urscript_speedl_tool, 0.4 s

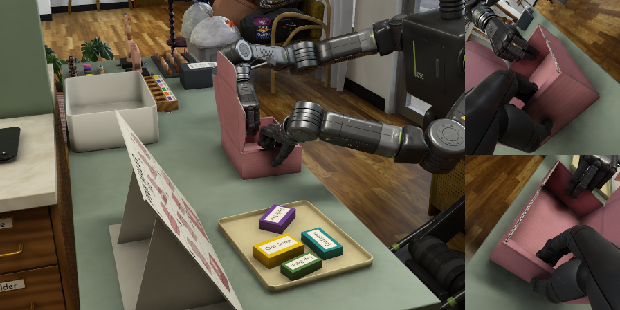R 34 594 1578, -2 100 5, 24 5 -97, 9, tips 14 34 125, 24 58 126, 6 58 125, -9 41 63, -21 39 58. L 87 596 1354, -30 93 21, 17 27 -95, 4, tips 16 -39 121, 22 -58 123, 6 -58 123, -10 -43 57, -22 -41 52. Base. Camera 636, -1 39 92, 100 3 0

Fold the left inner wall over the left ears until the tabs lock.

speedl(in_tool([0.000, 0.000, 0.000, 0.00, 0.00, 0.00]), a=5) # right
rq_move(238) # right
set_thumb([0.003, -0.001, 0.000]) # right
set_index([0.000, 0.000, 0.000]) # right
set_middle([0.000, 0.000, 0.000]) # right
set_ring([-0.002, -0.003, 0.005]) # right
set_little([0.000, 0.000, 0.003]) # right
speedl(in_tool([-0.001, 0.004, -0.003, 0.56, 0.04, 0.07]), a=5) # left
rq_move(255) # left
set_thumb([0.000, -0.009, -0.003]) # left
set_index([-0.001, 0.006, -0.001]) # left
set_middle([-0.001, 0.008, -0.002]) # left
set_ring([0.000, 0.000, -0.002]) # left
set_little([-0.001, -0.002, -0.002]) # left
set_base([0.000, 0.000, 0.000])
